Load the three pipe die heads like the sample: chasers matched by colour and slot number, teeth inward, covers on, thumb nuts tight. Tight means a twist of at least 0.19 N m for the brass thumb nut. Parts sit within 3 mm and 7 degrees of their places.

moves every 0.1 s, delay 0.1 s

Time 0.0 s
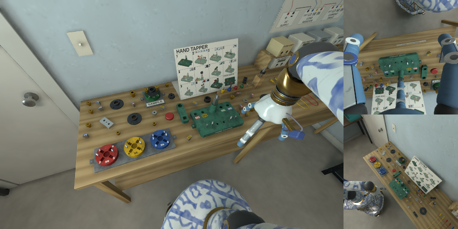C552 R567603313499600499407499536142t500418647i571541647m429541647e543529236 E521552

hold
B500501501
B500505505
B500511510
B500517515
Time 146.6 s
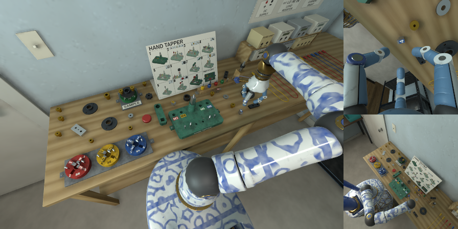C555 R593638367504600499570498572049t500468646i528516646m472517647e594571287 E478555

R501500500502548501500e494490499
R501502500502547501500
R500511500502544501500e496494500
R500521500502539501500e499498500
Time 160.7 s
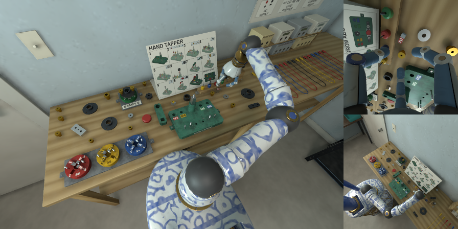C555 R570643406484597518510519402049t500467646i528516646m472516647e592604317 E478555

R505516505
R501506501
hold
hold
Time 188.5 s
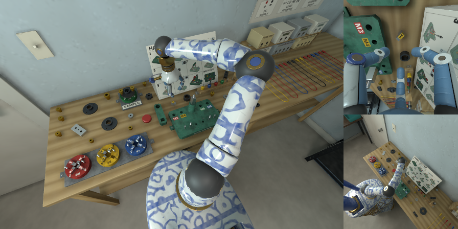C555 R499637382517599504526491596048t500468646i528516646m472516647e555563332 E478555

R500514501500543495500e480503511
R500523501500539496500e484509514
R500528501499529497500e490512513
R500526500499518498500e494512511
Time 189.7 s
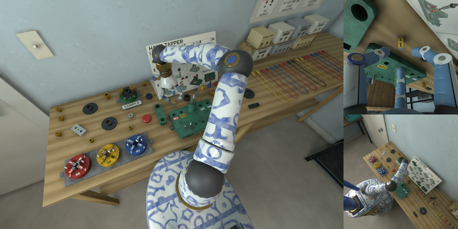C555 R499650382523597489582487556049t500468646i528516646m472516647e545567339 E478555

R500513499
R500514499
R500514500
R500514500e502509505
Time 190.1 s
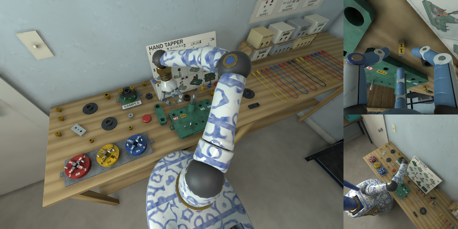C555 R499656381523597488582487556049t500468646i528516646m472516647e545569340 E478555

R500512500
R500509500
hold
R500501499
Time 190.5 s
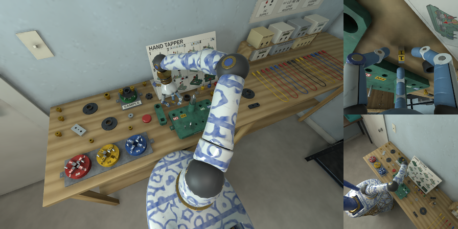C555 R499661381524596488582487556049t500468646i528516646m472516647e545572342 E478555

hold
R500500500
Rt500510500i491495500m489506500
Rt500512502i492495502m485509501
Rt500513501i491495501m485509500
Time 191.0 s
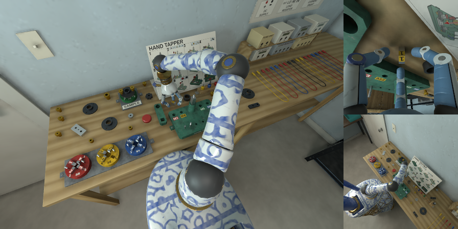C555 R499661381523597489582487556048t500469647i526515646m470517647e545572342 E478555

Rt500514500i491495500m487508500
Rt500510499m492505499
Ri495497499
hold
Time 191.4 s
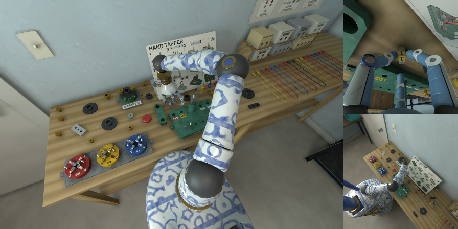C555 R499661381523597489582487556042t500485648i517510647m455526647e545572342 E478555

Rt500502499i497498499
Rt500503498i496497498
Ri495496498
Rt500504497i495495497
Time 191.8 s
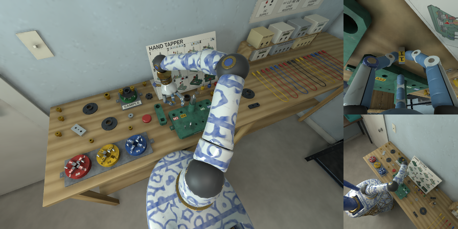C555 R499661381523597489582487556041t500488647i514509647m452528647e545572342 E478555

Ri494495497
Ri494494497
R500497500
R500485500
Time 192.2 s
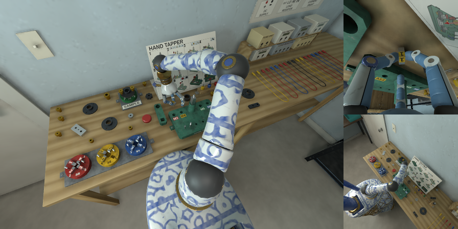C555 R499661381523597489582487556039t500488646i513508647m452528647e545572342 E478555

R499471499
R496459495500496500500e500482488
R492454490500489500500e500480486
R482463478499475500500e497480486
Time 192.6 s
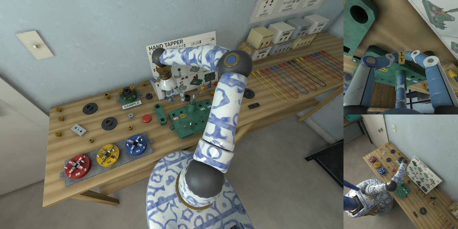C555 R498650381523597490580487558039t500488646i513508647m451528647e545566338 E478555

R472477466499462499500e494482488
R466489460500455499500e494487491
R464496457500452499500e493491495
R464500456499451499500e493495498
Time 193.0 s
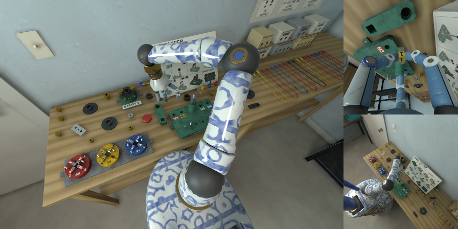C555 R488639368526597502543486589039t500488646i513508647m451528647e544558333 E478555

R464500456499450499500e492498501
R464500456500451500500e491501503
R464500455500451500500e490503506
R464500455499450500500e487506508
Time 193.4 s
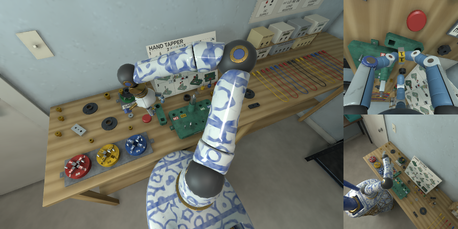C555 R473639350519596520472486595039t500488646i513508647m452528647e540557332 E478555

R464500456499450500500e485508510
R465500457500451500500e483510512
R465500457500451500500e481512513
R464500457499450500500e478514514
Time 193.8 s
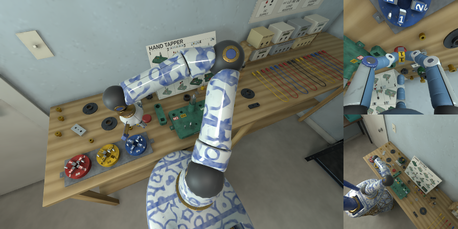C555 R458639331501596529416486552039t500488646i513508647m452528647e533559336 E478555

R464500458499450500500e476516514
R465500458500451500500e473518514
R466501459500453501500e472520513
R471503466499460501500e475518511
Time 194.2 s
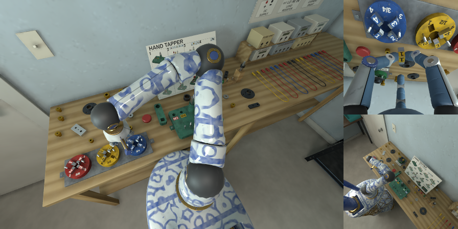C555 R443639313483596523403487482039t500488646i513508647m452528647e522565341 E478555

R478506474499469500500e479517509
R486515484499480500500
R492522492500490501500
R497516497500496501500
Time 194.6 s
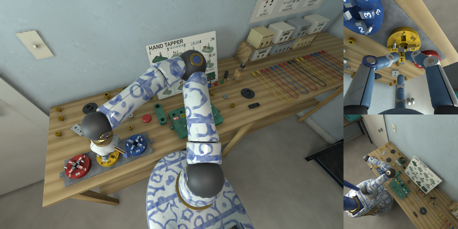C555 R433641302475596512420486441039t500488646i513508647m452528647e512572345 E478555

hold
hold
hold
R500505501496499501500
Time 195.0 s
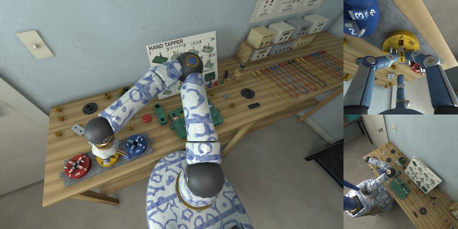C555 R432646300473596511424486437039t500488646i513508647m452528647e511573345 E478555

R501509502494499502500
R501511503496499501500
R500510501
R500508500
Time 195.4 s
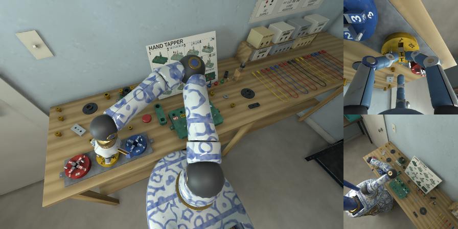C555 R432649301472596505425481437039t500488646i513508647m452528647e513577347 E478555

R500504500
R500502500
hold
hold
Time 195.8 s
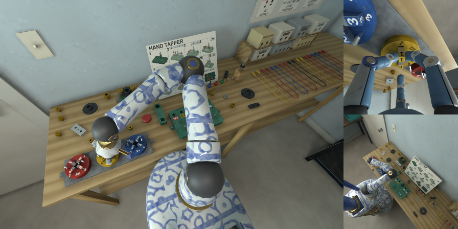C555 R432652301472596505425481436039t500488646i513508647m452528647e513578348 E478555

hold
R500501500499500501500
R500502500498499501500e503508504
R500502500
R500502500
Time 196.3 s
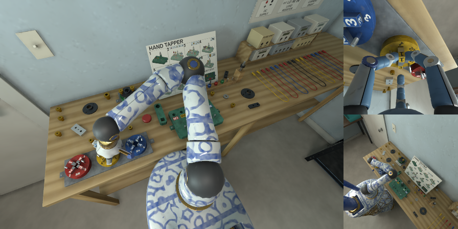C555 R432653301471596503426480436039t500488646i513508647m452528647e513580349 E478555

R500501500
R499501501
hold
R500501500
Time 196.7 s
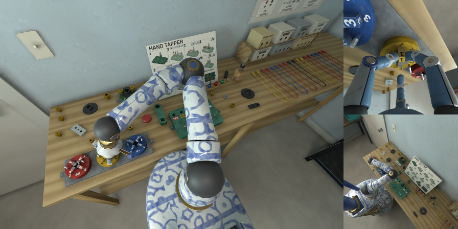C555 R432653301471596503426480436039t500488646i513508647m452528647e513581349 E478555

R501501499
R501502500
hold
hold
